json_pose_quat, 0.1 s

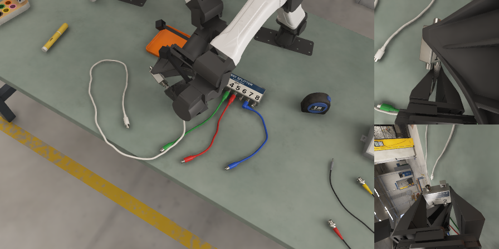R 390 -32 914, 80 -34 -48, -48 9 -87, 54. L 416 13 882, -15 -47 -87, -85 50 -13, 11. Camera 907 174 1621, -48 -9 -87, -31 95 7
{"right": {"position": [0.390, -0.032, 0.914], "rotation": [0.258, -0.511, 0.693, -0.438], "gripper": 0.054}, "left": {"position": [0.416, 0.013, 0.882], "rotation": [0.183, 0.467, -0.847, 0.175], "gripper": 0.011}}

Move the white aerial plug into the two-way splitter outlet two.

{"right": {"position": [0.390, -0.031, 0.914], "rotation": [0.257, -0.512, 0.694, -0.437], "gripper": 0.044}, "left": {"gripper": 0.028}}
